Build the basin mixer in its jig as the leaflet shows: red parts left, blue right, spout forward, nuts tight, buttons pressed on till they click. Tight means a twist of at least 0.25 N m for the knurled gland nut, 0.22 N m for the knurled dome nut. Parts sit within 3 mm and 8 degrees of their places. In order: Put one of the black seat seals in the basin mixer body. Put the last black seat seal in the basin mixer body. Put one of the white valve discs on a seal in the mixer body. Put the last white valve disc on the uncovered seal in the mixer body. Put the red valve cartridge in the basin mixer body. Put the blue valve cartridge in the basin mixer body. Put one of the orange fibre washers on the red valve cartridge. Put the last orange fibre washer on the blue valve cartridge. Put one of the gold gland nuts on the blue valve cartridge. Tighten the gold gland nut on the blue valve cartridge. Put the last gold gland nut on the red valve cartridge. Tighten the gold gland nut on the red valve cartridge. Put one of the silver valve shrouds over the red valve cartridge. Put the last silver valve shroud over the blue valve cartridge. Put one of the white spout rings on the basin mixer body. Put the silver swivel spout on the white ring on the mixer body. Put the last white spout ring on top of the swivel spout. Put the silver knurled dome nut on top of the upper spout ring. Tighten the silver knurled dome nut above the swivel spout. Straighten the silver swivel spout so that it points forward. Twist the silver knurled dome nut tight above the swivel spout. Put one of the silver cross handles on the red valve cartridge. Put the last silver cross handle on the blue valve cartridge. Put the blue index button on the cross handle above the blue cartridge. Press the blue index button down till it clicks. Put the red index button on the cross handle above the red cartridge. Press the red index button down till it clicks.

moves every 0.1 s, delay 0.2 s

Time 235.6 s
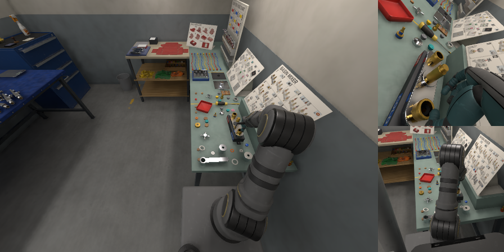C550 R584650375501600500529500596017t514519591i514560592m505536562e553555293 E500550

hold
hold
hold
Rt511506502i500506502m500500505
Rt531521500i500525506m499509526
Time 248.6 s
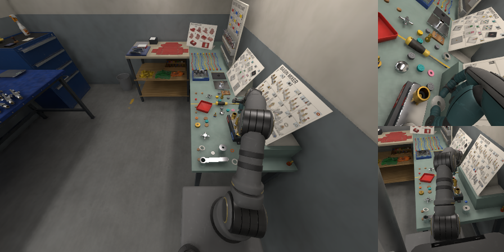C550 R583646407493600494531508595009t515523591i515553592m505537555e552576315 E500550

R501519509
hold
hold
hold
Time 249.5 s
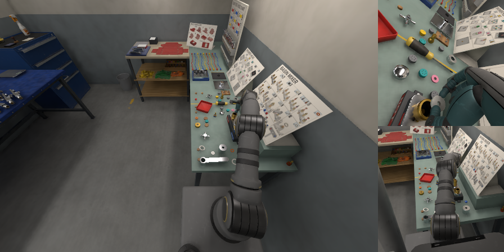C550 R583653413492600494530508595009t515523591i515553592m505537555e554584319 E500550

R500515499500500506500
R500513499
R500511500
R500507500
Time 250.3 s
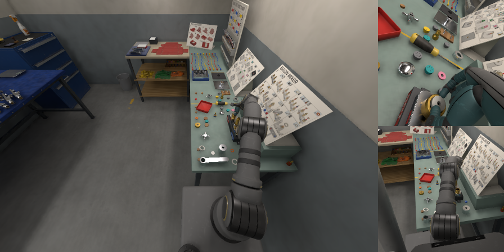C550 R583659413485599494529510595009t515523591i515553592m505537555e557588320 E500550

R500499499
R500498499
hold
R500498500
hold
R500500500
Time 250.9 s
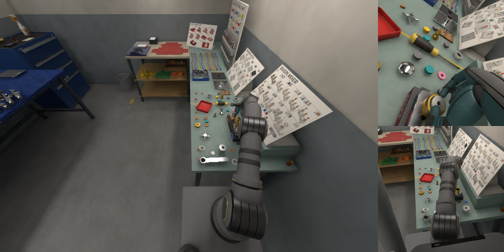C550 R583659412485599494529510595009t515523591i515553592m505537555e557588320 E500550

hold
R500501500
R500501500
hold
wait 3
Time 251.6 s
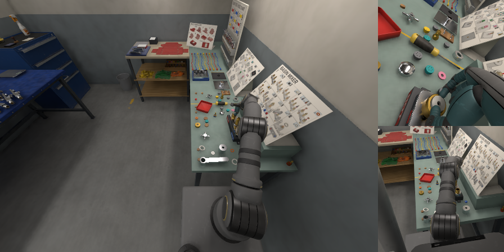C550 R583659413485599494529510595009t515523591i515553592m505537555e557588320 E500550

R500500499
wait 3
R500495500
R500489500
R500484500
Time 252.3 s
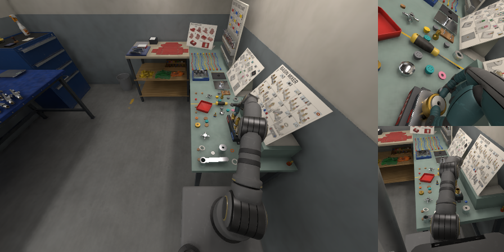C550 R583659412485599494529510595009t515523591i515553592m505537555e557587320 E500550

R500484500
R500488500
hold
hold
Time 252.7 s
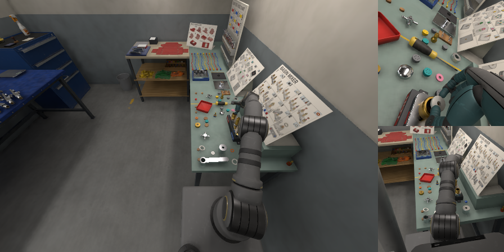C550 R583654412485599494529510595009t515523591i515553592m505537555e557585319 E500550

hold
hold
R501507500499500500500
R501514500
R501517500
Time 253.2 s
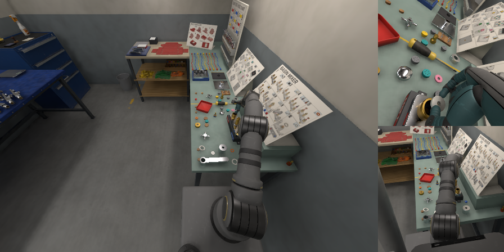C550 R583654412485599494529510595009t515523591i515553592m505537555e557586319 E500550

R501515500
hold
hold
R500501500
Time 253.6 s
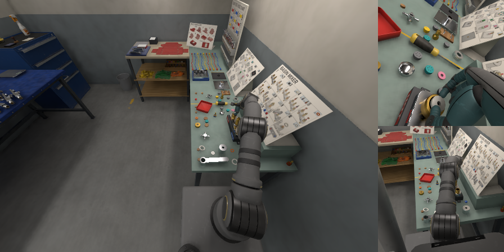C550 R583659412485599493529511595009t515523591i515553592m505537555e557588320 E500550

hold
hold
Rt499501499i500498499
Rt500500499i500500501
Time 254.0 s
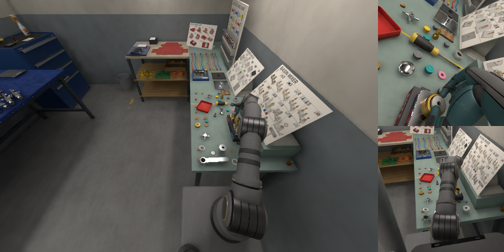C550 R583659413485599494529511595009t515523591i515553592m505537555e557588320 E500550

Rt500499500i500501500
Rt500498500i500502500
Rt500497500i500503500
Rt500497500i500504500
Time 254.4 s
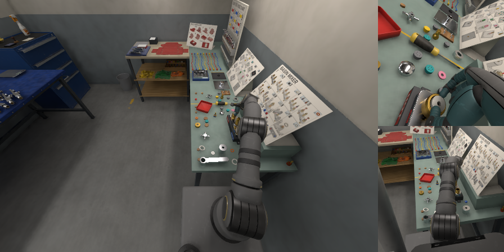C550 R583659413485599494529511595011t515522591i515554591m505537555e557588320 E500550

Rt500497500i499506500
Ri499506501
hold
Rm500500503
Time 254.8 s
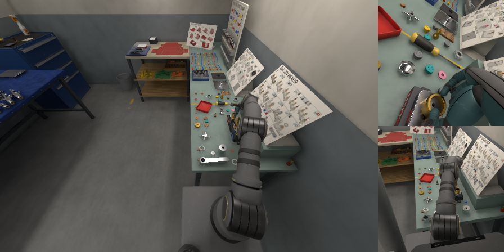C550 R583660412485599493529511595017t515519591i514559591m505537555e557588320 E500550

R500496500i500499500m500500505
R500492500t499501500m500500505
R500485500m500500504
R500479500m500500503
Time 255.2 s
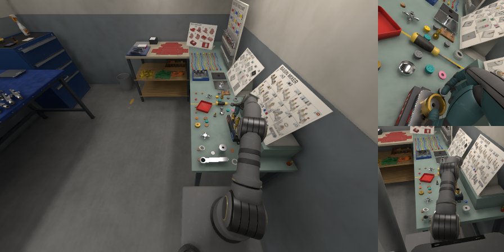C550 R583659412485599493529511595017t514518591i514560592m505536559e557588320 E500550

R500475500
R500473500
R501477500
hold
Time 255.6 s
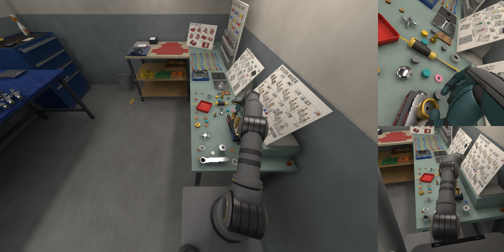C550 R583652412485599494529511595016t514519591i514560592m505536562e557585319 E500550

hold
hold
R500499500
hold
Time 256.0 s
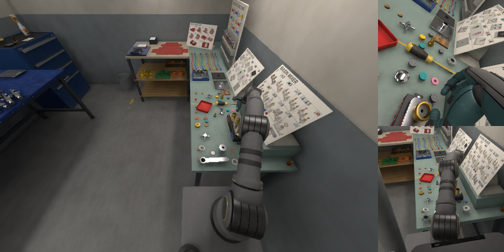C550 R583648413485599493529511595016t514519591i514560592m505536562e557584319 E500550

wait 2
R496497494500496500500t500497500i500502499
R492495488500492500500
R485496477501487499500
R479499468501482498500
R474502461501478498500e498462474
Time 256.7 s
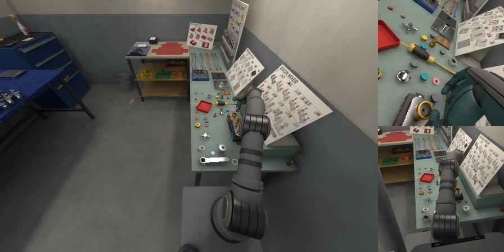C550 R582647410485599493524511596019t514517591i514561591m505536562e556579316 E500550

R471504458501476498500
R470506457502475498500
R471508457502475498500
R471508457502475498500
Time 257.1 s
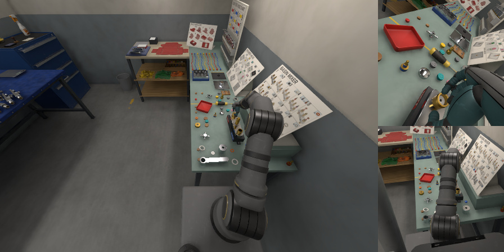C550 R574648398490599492501508600020t514516591i514562591m505536562e557567307 E500550

R471509457501475498500
R471510457502475498500
R471511457502475499500
R471511457502475499500
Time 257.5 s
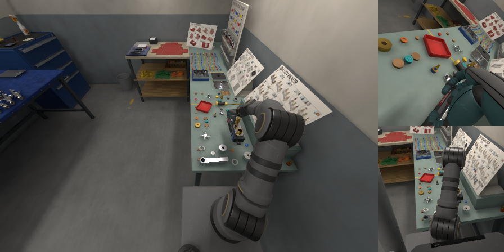C550 R563652382496600492469506595020t514516591i514562591m505536562e559560298 E500550

R471511457502475500500
R471512457502475500500
R472513457502475500500
R472514457502475500500
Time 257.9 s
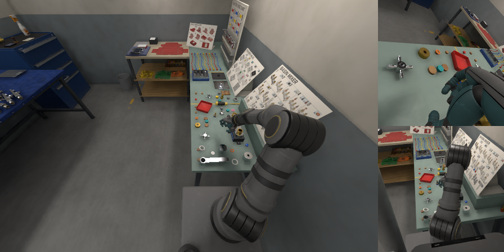C550 R553655367499600495444504583020t514516591i514562591m505536562e561557292 E500550

R472515457503476500500
R473516459503477500500
R475517462502478501500
R480516470501482501500
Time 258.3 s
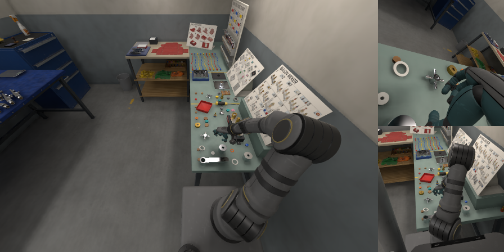C550 R545660355500600498425502566020t514516591i514562591m505536562e562555287 E500550

R485515478501487501500
R492510487501493500500
R496505494500496500500
hold
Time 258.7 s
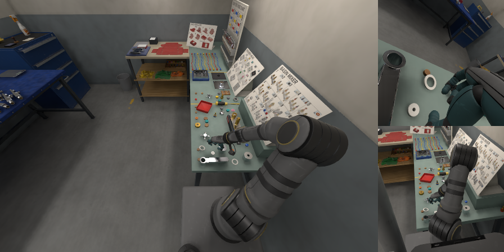C550 R538665345500600500413500550020t514516591i514562591m505536562e564556287 E500550

hold
hold
hold
hold
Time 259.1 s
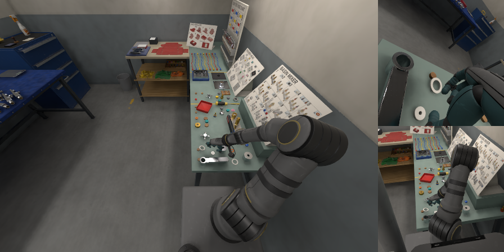C550 R538666344500600500413500548020t514516591i514562591m505536562e564556288 E500550

R501500501
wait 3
R500510501
R501520501
R501530501
R501533500e520522518
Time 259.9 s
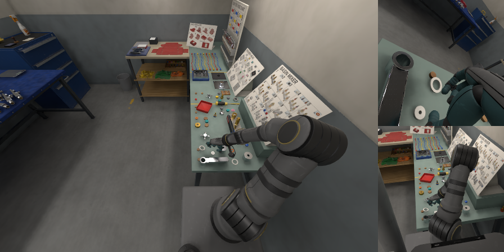C550 R538668345500600500413500548020t514516591i514562591m505536562e566558290 E500550

R501528500e517520515
R501521500e512515511
R501512500
hold
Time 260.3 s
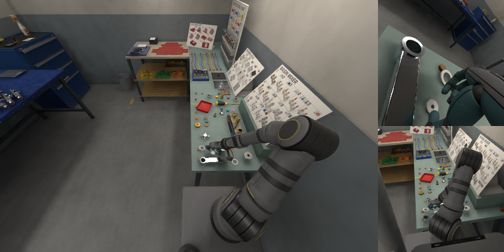C550 R538677344500600500413500548020t514516591i514562591m505536562e572564295 E500550

hold
hold
hold
Rt500505500i500495501
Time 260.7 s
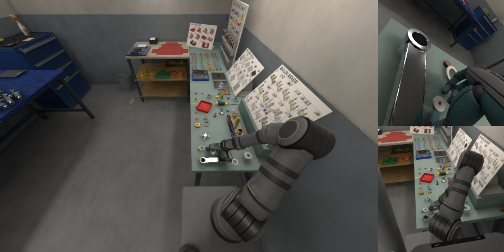C550 R539680344500600500413500548020t514516591i514562591m505536562e573566296 E500550

R500500500
Ri500495500
Ri501495500
Rt501502500i501495500
Rt501502500i501495500
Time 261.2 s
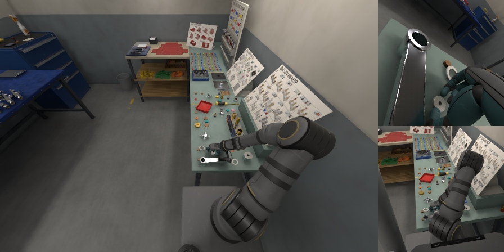C550 R539680344500600500413500548012t514521591i514556592m505536562e573566296 E500550

R500500501t500501500i500499500
Rt500501499i500498498
Rt500503499i500497498m500500497
hold
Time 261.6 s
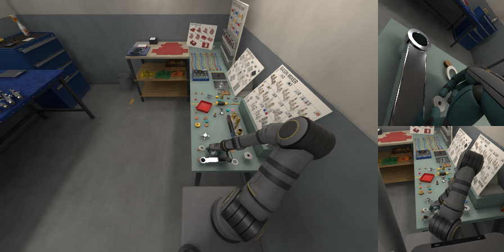C550 R538680344500600500413500548010t514522591i515553592m505536562e573566296 E500550

Rt500503499i501495499
Rm500500497
R500496500
R500493500m500500497
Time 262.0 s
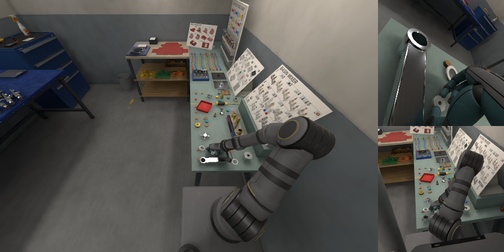C550 R538680345500600500413500548009t514523591i515553592m505536558e573566296 E500550

R500489500
R500486500
R500483500t500503498m500501498
R500482500
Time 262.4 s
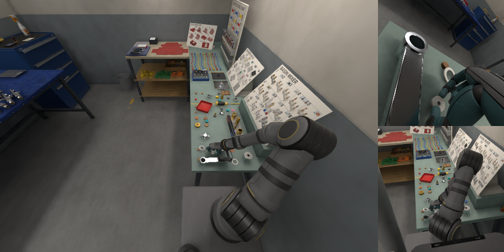C550 R538677344500600500413500549009t514523591i515553592m505537556e571563294 E500550

R501486500
hold
hold
hold
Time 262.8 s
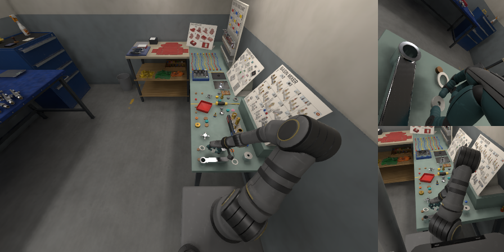C550 R539672344500600500413500549009t515523591i515553592m505538554e568560291 E500550

hold
R503491503500503500500
R507483506500507500500
R515476510499513500500
R521476514499518500500
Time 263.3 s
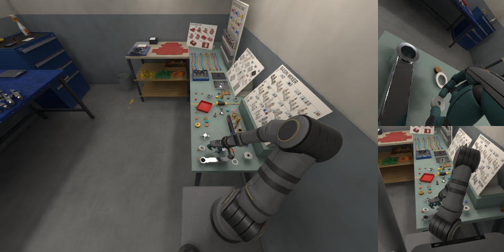C550 R540668345500600500415500552009t515523591i515553592m505538554e567558290 E500550

R526478518498522500500
R528480520498524500500
R529482520498524500500
R529484520499525500500
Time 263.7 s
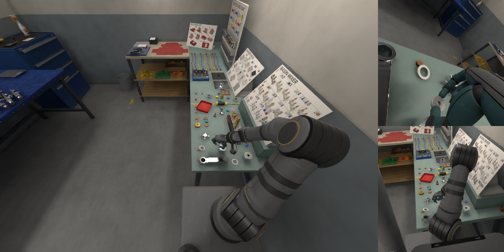C550 R547662350500600498428501569009t515523591i515553592m505538554e563555286 E500550

R529486520499525500500
R529487520499525500500
R529488520499525501500
R529489520499525501500
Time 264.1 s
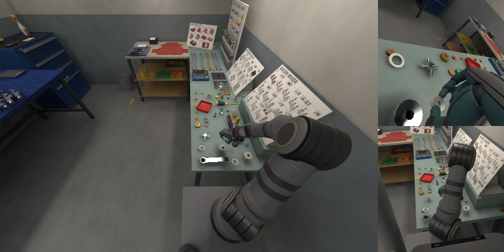C550 R556657357499600496450503587009t515523591i515553592m505538554e560553284 E500550

R529490520499525501500
R529491520498525501500
R529492520498524501500
R529493521499524501500
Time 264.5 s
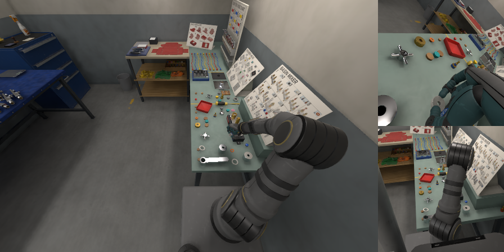C550 R566654363496600495477504597009t515523591i515553592m505538554e559553286 E500550

R529494520499525501500
R530495520499525500500
R528497519499524500500
R525499517500521500500
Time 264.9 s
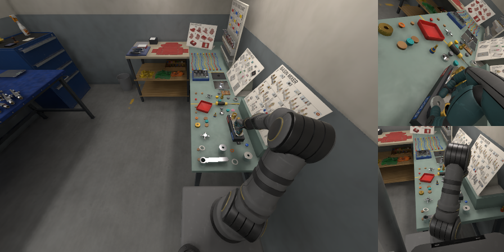C550 R577651371493600495509506599009t515523591i515553592m505538554e557555290 E500550

R520502514500517501500
R515505510500513501500
hold
R504503503
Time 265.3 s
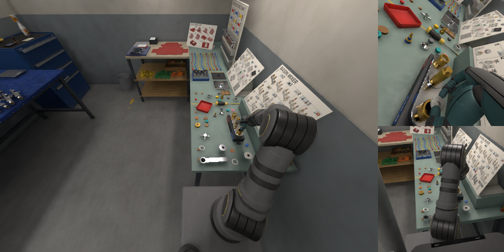C550 R583652375491600496526506596009t515523591i515553592m505538554e555557295 E500550

hold
hold
hold
R500506499
R500512499499500501500
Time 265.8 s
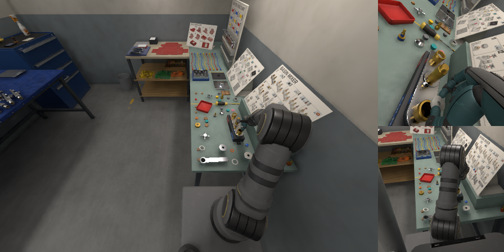C550 R584653376491600496529506595009t515523591i515553592m505538554e555558296 E500550

R500516499
R500516500498500502500
R500512500499500501500
R500509500
